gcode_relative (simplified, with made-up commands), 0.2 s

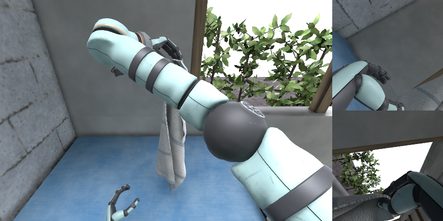R 581 -31 1406, 22 -75 -62, 78 -25 58, 0, tips 15 32 104, 18 44 104, 3 38 105. L 446 121 995, 62 -71 33, -75 -66 0, 52, tips 13 -8 105, 18 -71 105, 3 -73 105. Base. Head 0 26. Camera 107 3 1500, 88 0 -47, 0 -100 0

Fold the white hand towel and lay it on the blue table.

T1 G91 G1 X1.9 Y1.1 Z0.3 A-2.2 B2.7 C1.8 S0.0
T2 G91 G1 X1.5 Y1.7 Z3.2 A-1.2 B-1.3 C3.1 S56.8
